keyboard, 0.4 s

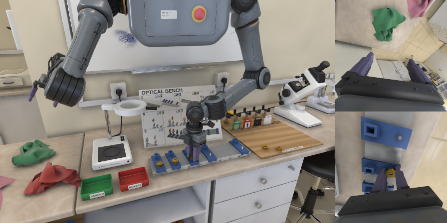R 101 514 728, -1 100 0, 64 0 -77, 25. L -583 306 882, -56 82 -8, -65 -50 -58, 94. Base. Camera 562, -1 39 92, 100 2 0

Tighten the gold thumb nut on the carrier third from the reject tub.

R> e50 x25
